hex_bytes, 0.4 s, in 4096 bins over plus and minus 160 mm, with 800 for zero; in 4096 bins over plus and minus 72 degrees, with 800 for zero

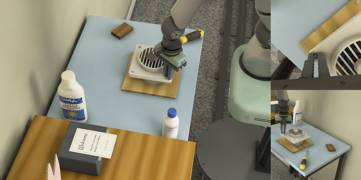R 122 1107 999, 0 100 0, -69 0 72, 8. Camera 1932, 0 77 64, 100 0 0

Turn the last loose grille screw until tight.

8008008008007FFD4CFFF
